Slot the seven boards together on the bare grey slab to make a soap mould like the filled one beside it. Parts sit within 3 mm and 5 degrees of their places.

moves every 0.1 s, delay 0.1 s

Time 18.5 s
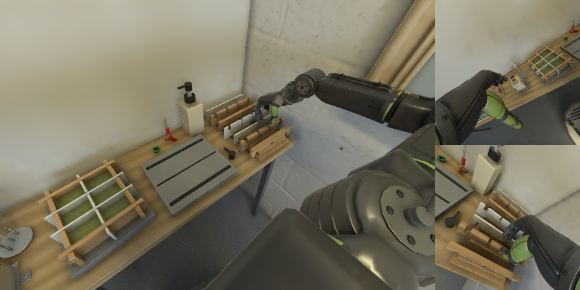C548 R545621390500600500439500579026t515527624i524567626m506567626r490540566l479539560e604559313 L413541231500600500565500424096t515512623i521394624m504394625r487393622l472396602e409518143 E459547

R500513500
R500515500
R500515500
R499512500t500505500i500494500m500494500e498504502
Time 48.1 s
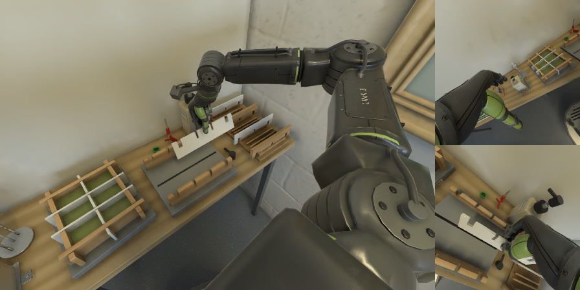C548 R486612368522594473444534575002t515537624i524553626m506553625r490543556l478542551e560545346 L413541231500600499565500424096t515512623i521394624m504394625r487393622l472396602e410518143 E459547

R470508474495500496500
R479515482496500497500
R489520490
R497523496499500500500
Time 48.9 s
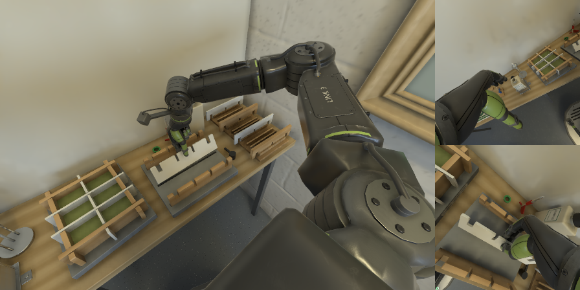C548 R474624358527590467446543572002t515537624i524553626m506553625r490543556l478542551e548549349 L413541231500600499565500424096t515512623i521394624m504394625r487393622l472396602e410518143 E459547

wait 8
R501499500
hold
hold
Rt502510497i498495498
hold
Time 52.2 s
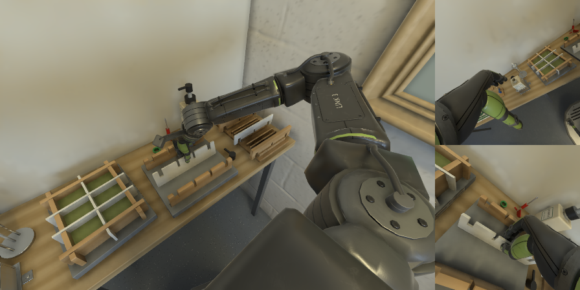C548 R475630356505600492440510579002t515537624i523553626m506553625r490543556l478542551e560554346 L413542231500600499565500424096t515512623i521394624m504394625r487393622l472396602e409519143 E459547

R506500495510500508500
R504500497506500505500
hold
hold
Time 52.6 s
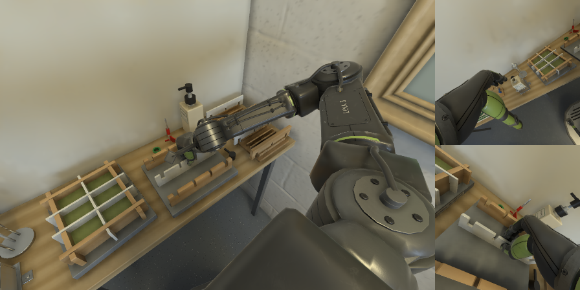C548 R476631354496600503440495580002t516537624i523553626m506553625r490543556l478542551e564557345 L413542231500600500565500424096t515512623i521394624m504394625r487393622l472396602e409519143 E459547

R500499500
hold
hold
Rt501508497i500497498m499496498
Rt500503499i500499499m500499499
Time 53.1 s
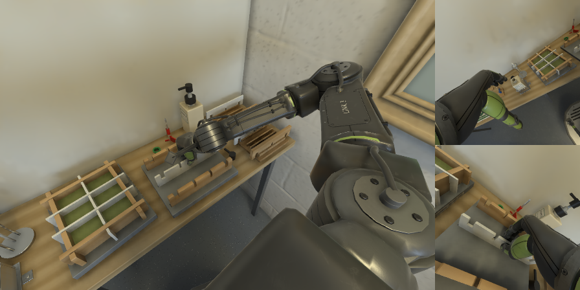C548 R477631354496600503440495580002t516537624i523553625m506553625r490543556l478542551e564557345 L413542231500600500565500424096t515512623i521394624m504394625r487393622l472396602e409519143 E459547

Rt500499500i500501500m500501500
Rt500497500i500503500m500503500
Rt500495500i500505500m500505500
Rt500491500i500511500m500511500r500498504l500498504
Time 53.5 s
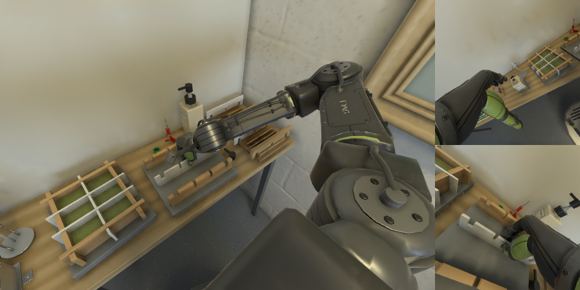C548 R477631354496600503440495580008t515534624i523556625m506556625r490543556l478542551e564557345 L413542231500600500565500424096t515512623i521394624m504394625r487393622l472396602e409519143 E459547

Rt500495500i500509500m500509500r500499503l500499503
Rr500498507l501498506
R500500500i500501500m500501500r500500504l501500503
Rr500500504l500500503
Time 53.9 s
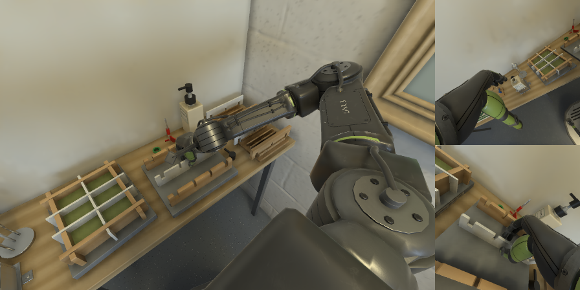C548 R477631354496600503440495580022t515528624i523565625m506565625r490541562l479540556e564557345 L413542231500600499565500424096t515512623i521394624m504394625r487393622l472396602e409519143 E459547

Rr500500502l500500502
Rr500500502
hold
Rr500499501l500500501
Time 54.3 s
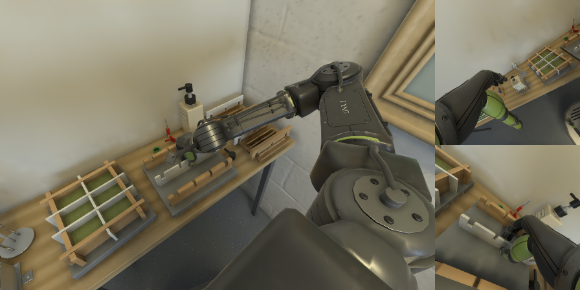C548 R477631354496600503440495580021t515528624i523565625m506565625r490541564l478540558e564557345 L413542231500600499565500424096t515512623i521394624m504394625r487393622l472396602e409519143 E459547

Rr500499501
hold
Rr500500501l501499501
Rr500500501
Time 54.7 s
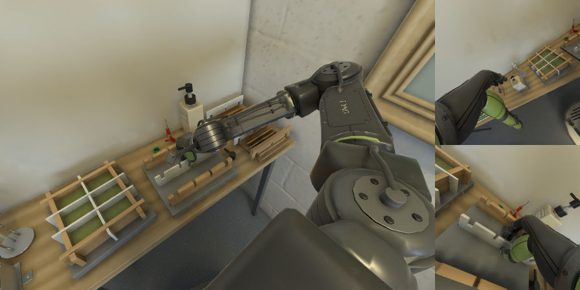C548 R477631354496600503440495580021t515528624i523565625m506565625r490540565l478540559e564557345 L413542231500600500565500424096t515512623i521394624m504394625r487393622l472396602e409519143 E459547

R500497500
R501492500e501494500
R502485500e504492499
R503477501e507491499
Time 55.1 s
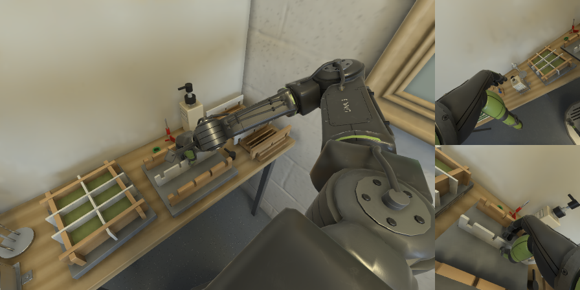C548 R477627354496600503440495580021t515528624i523565625m506565625r490540566l479539560e565554344 L413541231500600500565500424096t515512623i521394624m504394625r487393622l472396602e410518143 E459547

R509476503e515492494
R520481508e525493488
R532488513i500501500m500501500
R541495516500500499500
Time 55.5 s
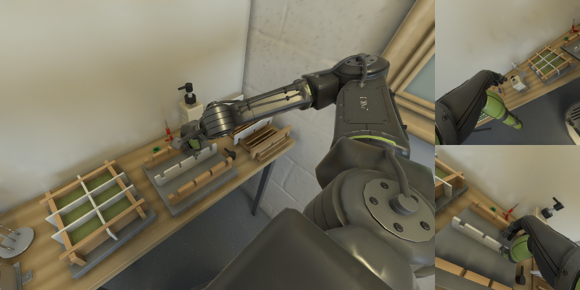C548 R485619358496600503440495580021t515528624i523565625m506565625r490540566l479539560e576552340 L413542231500600499565499424096t515512623i521394624m504394625r487393622l472396602e410518143 E459547

R546498518
R546499519
R547499519499500499500t500499500
R547500519
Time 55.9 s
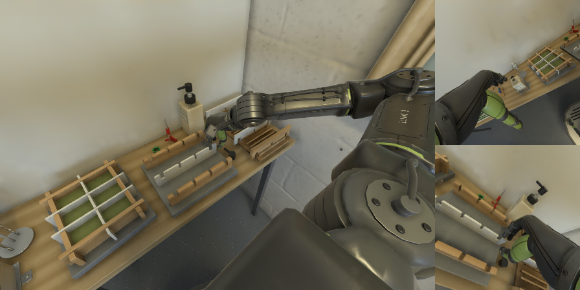C548 R506619365497600502440496580022t515528624i523565625m506566625r490540566l479539560e594554326 L413542231500600500565500424096t515512623i521394624m504394625r487393622l472396602e409518143 E459547

R546500519i500501500m500501500
R546499519500500499500e524506469
R546499519e520506472
R546500519499500499500e516506475
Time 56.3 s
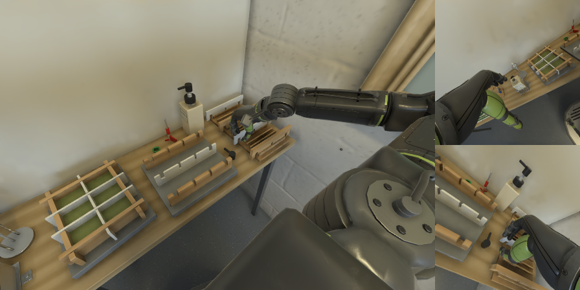C548 R526618373497600502440497580024t515528624i523566625m506567625r490540566l479539560e604556313 L413541231500600500565500424096t515512623i521394624m504394625r487393622l472396602e409518143 E459547

R546500519t500499500
R546499519500499499500
R545500519500499498500i500501500m500501500
R543501518e504503491
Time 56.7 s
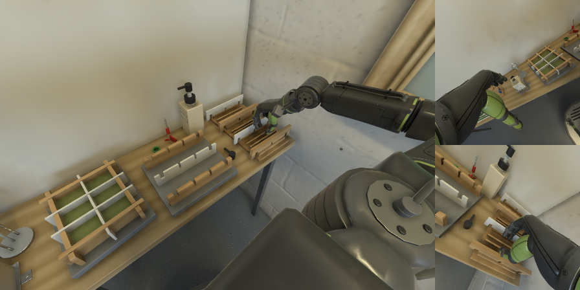C548 R547618381499600501440498580025t515527624i523567625m506567625r490540566l479539560e609557305 L413541231500600500565500424096t515512623i521394624m504394625r487393622l472396602e409518143 E459547

R536503515e503505493
R525507510
R513509506
R505508503
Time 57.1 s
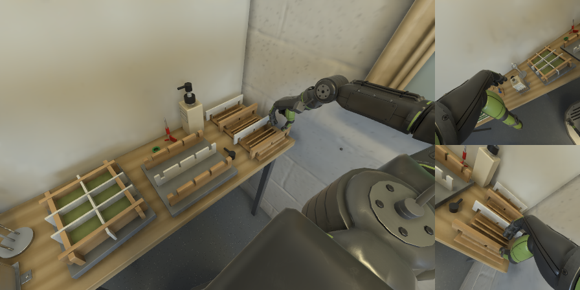C548 R559621386499600501440499580026t515527624i523567625m506568625r490540566l479539560e609558303 L413541231500600500565500424096t515512623i521394624m504394625r487393622l472396602e409518143 E459547

R499505500
R498502500
hold
hold
